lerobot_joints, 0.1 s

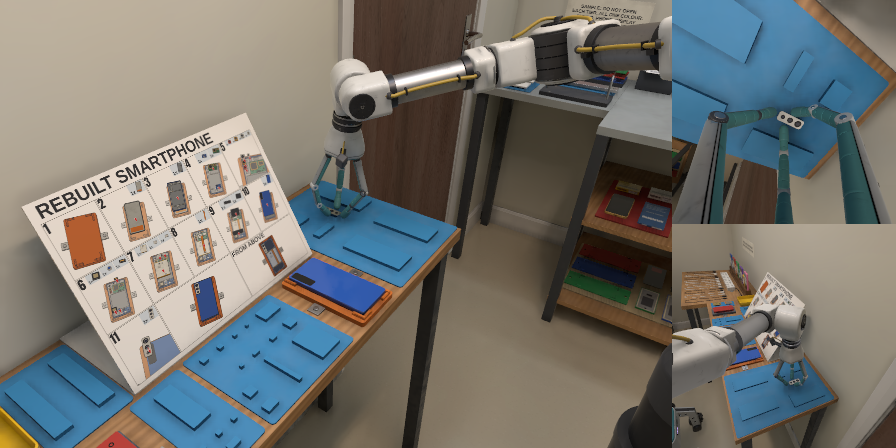R joints 69 46 -85 85 71 -74 44, 662 -313 17, 11 -1 -99, 99 -5 11, 25, tips 0 -19 199, 16 10 200, -17 9 199. Torso joints 422. Base. Camera 149 524 612, 44 -72 -54, -85 -53 1
{"j1.pos": 69.0, "j2.pos": 45.5, "j3.pos": -84.9, "j4.pos": 84.5, "j5.pos": 70.8, "j6.pos": -73.7, "j7.pos": 44.0, "grip.pos": 15, "thumb_x.pos": 0.0, "thumb_y.pos": -19.5, "thumb_z.pos": 199.1, "index_x.pos": 16.2, "index_y.pos": 9.7, "index_z.pos": 199.5, "middle_x.pos": -16.5, "middle_y.pos": 9.3, "middle_z.pos": 199.4, "t1.pos": 421.8, "forward.pos": 0.0, "left.pos": 0.0, "turn_left.pos": 0.0}

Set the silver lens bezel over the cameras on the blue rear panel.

{"j1.pos": 69.0, "j2.pos": 45.5, "j3.pos": -84.9, "j4.pos": 84.5, "j5.pos": 70.8, "j6.pos": -73.7, "j7.pos": 44.0, "grip.pos": 10, "thumb_x.pos": 0.0, "thumb_y.pos": -15.5, "thumb_z.pos": 199.0, "index_x.pos": 12.1, "index_y.pos": 6.6, "index_z.pos": 199.5, "middle_x.pos": -12.4, "middle_y.pos": 7.2, "middle_z.pos": 199.4, "t1.pos": 421.8, "forward.pos": 0.0, "left.pos": 0.0, "turn_left.pos": 0.0}
